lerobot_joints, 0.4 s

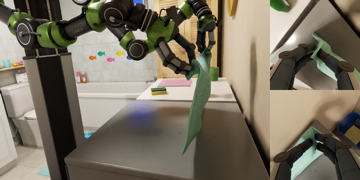R joints -37 54 48 37 -47 99, 738 308 1119, 57 26 -78, 11 -96 -25, 2, tips 0 -13 146, 12 7 147, -12 7 148. L joints 53 34 97 34 -107 137, 460 638 1119, -3 1 -100, 99 -12 -4, 0, tips 0 9 146, 12 -6 148, -12 -7 147. Torso joints 695. Camera 1120 -10 1191, -89 39 -25, 42 90 -9
{"right_j1.pos": -36.6, "right_j2.pos": 53.8, "right_j3.pos": 47.8, "right_j4.pos": 37.1, "right_j5.pos": -47.2, "right_j6.pos": 99.1, "right_grip.pos": 2, "right_thumb_x.pos": 0.0, "right_thumb_y.pos": -12.7, "right_thumb_z.pos": 146.5, "right_index_x.pos": 11.5, "right_index_y.pos": 6.6, "right_index_z.pos": 147.2, "right_middle_x.pos": -11.5, "right_middle_y.pos": 7.2, "right_middle_z.pos": 147.9, "left_j1.pos": 53.2, "left_j2.pos": 34.4, "left_j3.pos": 97.1, "left_j4.pos": 33.6, "left_j5.pos": -106.5, "left_j6.pos": 136.9, "left_grip.pos": 0, "left_thumb_x.pos": 0.0, "left_thumb_y.pos": 8.7, "left_thumb_z.pos": 146.4, "left_index_x.pos": 11.5, "left_index_y.pos": -6.4, "left_index_z.pos": 148.1, "left_middle_x.pos": -11.5, "left_middle_y.pos": -6.6, "left_middle_z.pos": 147.4, "t1.pos": 695.1}

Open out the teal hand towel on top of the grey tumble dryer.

{"right_j1.pos": -36.6, "right_j2.pos": 59.7, "right_j3.pos": 36.5, "right_j4.pos": 46.7, "right_j5.pos": -38.6, "right_j6.pos": 87.0, "right_grip.pos": 0, "right_thumb_x.pos": 0.0, "right_thumb_y.pos": -2.8, "right_thumb_z.pos": 142.5, "right_index_x.pos": 11.5, "right_index_y.pos": -0.7, "right_index_z.pos": 144.1, "right_middle_x.pos": -11.5, "right_middle_y.pos": -1.4, "right_middle_z.pos": 144.5, "left_j1.pos": 53.2, "left_j2.pos": 40.3, "left_j3.pos": 90.1, "left_j4.pos": 35.2, "left_j5.pos": -104.3, "left_j6.pos": 137.1, "left_grip.pos": 0, "left_thumb_x.pos": 0.0, "left_thumb_y.pos": -0.7, "left_thumb_z.pos": 142.6, "left_index_x.pos": 11.5, "left_index_y.pos": 2.7, "left_index_z.pos": 144.0, "left_middle_x.pos": -11.5, "left_middle_y.pos": 0.3, "left_middle_z.pos": 144.6, "t1.pos": 695.0}
